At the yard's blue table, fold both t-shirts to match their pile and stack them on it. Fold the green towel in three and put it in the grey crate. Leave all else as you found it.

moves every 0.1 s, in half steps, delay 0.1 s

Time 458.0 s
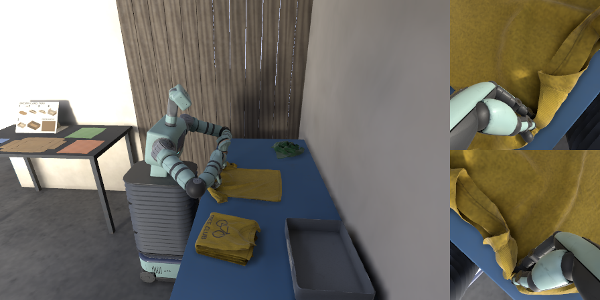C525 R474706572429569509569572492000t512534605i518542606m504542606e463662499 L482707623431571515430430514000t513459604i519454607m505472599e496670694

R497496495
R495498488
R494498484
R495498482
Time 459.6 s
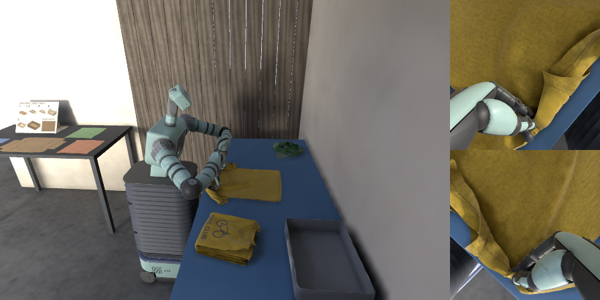C525 R472707566428569509568572492000t512535605i518543606m504542606e458661496 L481707623430570514431429513000t513459604i519454607m505472599e496670694

R479496502502500507500t500491500i499512501m499510500 L477496502500496506500t500515501i499493499m499481506
R477494502500500508500t501489500i499510499m499510500 L476498504500496506500t500518501i499492499m499485504
R477496502500500508500t501490501i499508500 L476498504500496506500t500518501i499494499m500488503
R479496502502500509500t500496500i500502499m500502500 L476496504500496506500t500507500i499498500m500493501
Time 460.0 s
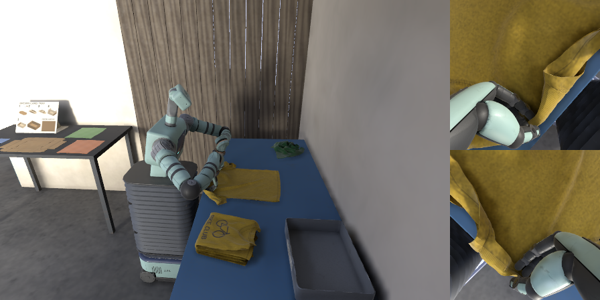C525 R468706567425565509565576492012t513527604i518552605m503552605e457661495 L476707623427567512434426511009t513472604i518448605m503453604e496670695

R479498502502500509500i500499500 L476496504500498506500t500500501m500493501
R479498502500500508500t500501500m500499500 L476498504502498507500i500501500m500494501
R479498502500500508500 L476498504502498507500
R482498504500500506500 L480498505501498504500m500495502e495510503
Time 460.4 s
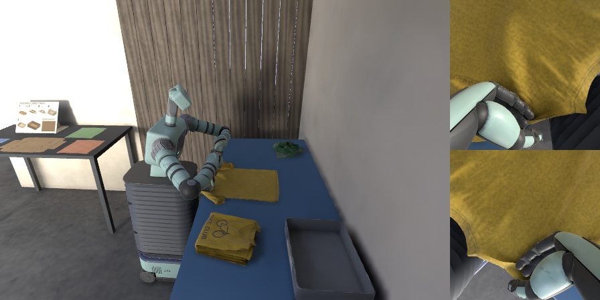C525 R463706567421560510560580493015t513525604i518553605m503553605e457661495 L471707624424564511437423508015t513475605i517447605m503449604e496670695

R489498503501500504500 L484498504499498504500i500501500
Rm500500501
R498496501499500502500 L496500501t500500499m500496502
hold
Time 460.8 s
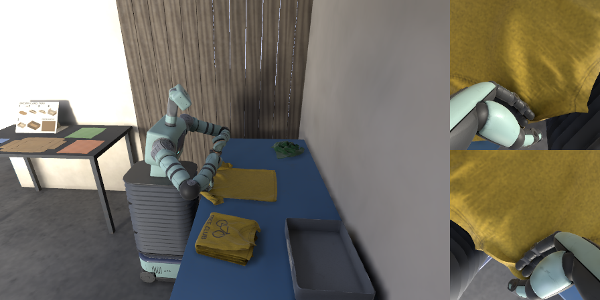C525 R461706568419558510557582493014t513526604i518552605m503552605e457661495 L469706624422562511438422508014t513474605i517447605m504448605e495671696

hold
hold
hold
R498496499 L498498501
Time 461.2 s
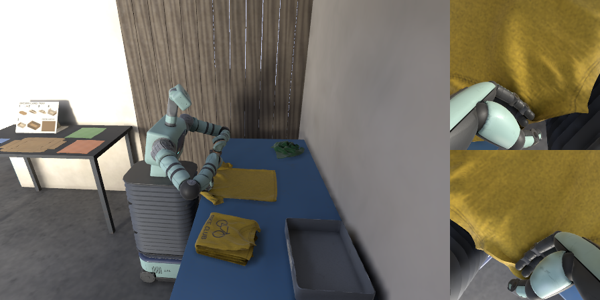C525 R461706568419557510557582493014t513526604i518552605m503552606e457661495 L469706624422562511439422508014t513474604i517447605m504448605e495671696

R499480496501500496500 L499482498501502498500
R503464490500500494500 L504464495499504496500
R511452484498500491500 L511454491498504493500m500499500
R518448478499500487500e488462484 L519454484498504491500m500502499
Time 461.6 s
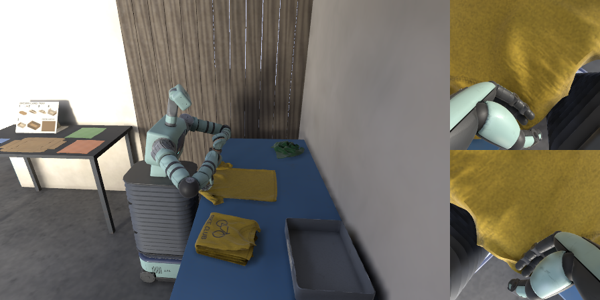C525 R462701566421560510560580493014t513526604i518552605m503552606e456657493 L470702623424564512437423510016t513474604i517448605m504444607e497667694

R526456472498500485500 L527466476499504489500m500503499
R534466466496500482500 L537480471499504489500e510488470
R543472462497500481500 L544486466499504489500e508498469
R550476460497500481500 L549490464497504489500e507498467
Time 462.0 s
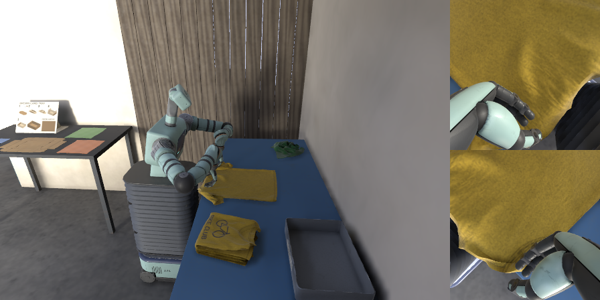C525 R469693559429570509569572492014t513526604i518552605m503552606e452649490 L477696618429570513432428512014t513474604i517448605m504447606e500660689

R553482458497500481500 L550492462497502487500e507498467
R553486458497500481500 L547494463497502487500e506502464
R548492459498500479500 L543506464497502489500e501516467
R545494463498500479500 L538520469497500489500
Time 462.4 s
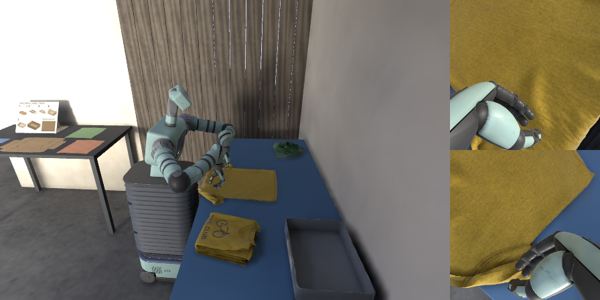C525 R480690550438578508578562490014t513526604i518552605m503552606e447646487 L487695610435575514427434515014t513474604i517448605m504447606e502659681

R535496470496500482500 L527524476498500491500
R524498482497500487500 L517520484498500493500
R512496493498500491500 L508510494
hold
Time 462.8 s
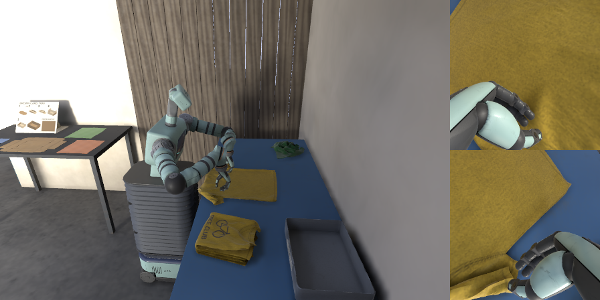C525 R489690543449586506585551490014t513526604i518552605m503552606e443647485 L494700604440579513423438516014t513474604i517448605m504447606e501664676

hold
hold
hold
hold
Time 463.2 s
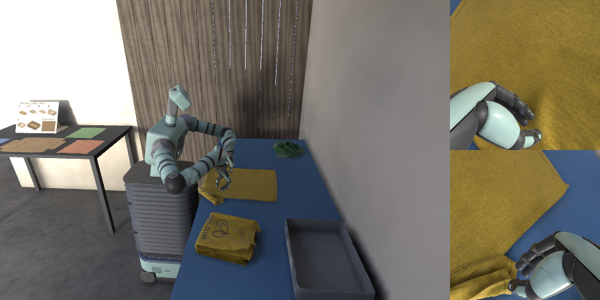C525 R490690543450587506586550489014t513526604i518552605m503552606e443647485 L495700604440579513423439516014t513474604i517448605m504447606e501664676

hold
R497498503
hold
hold
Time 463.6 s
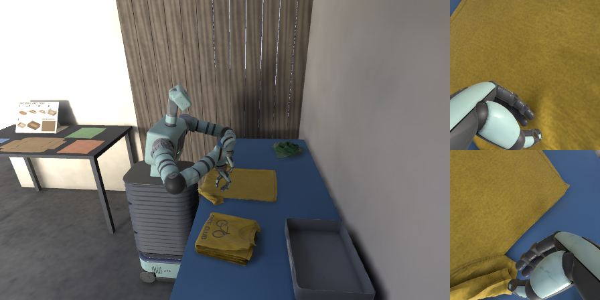C525 R489690543450587506586550489014t513526604i518552605m503552606e443647485 L495700604440579513423439516014t513474604i517448605m504447606e501664676

hold
R516496511499500496500 L518486511499500496500
R534496522500500494500 L542476522499498489500
R552496529499502489500 L562472531496496482500e499494527
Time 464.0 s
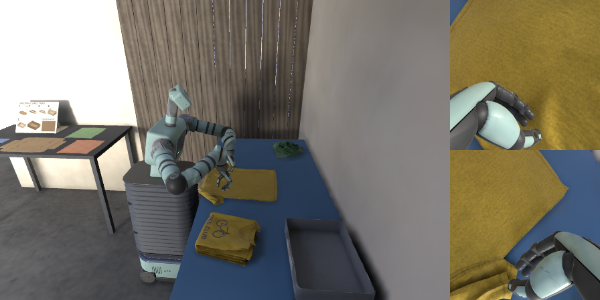C525 R491690544452587506587549489014t513526604i518552605m503552606e445647486 L496699604441580513422440516014t513474604i517448605m504447606e501664677

R566496532498502485500 L575468537496498478500e496500528
R570498533498502485500 L577472538496498478500e495502526
R569498529498502485500 L578476534498498479500e495508519
R568498525498502483500 L576482527498498477500e495516511
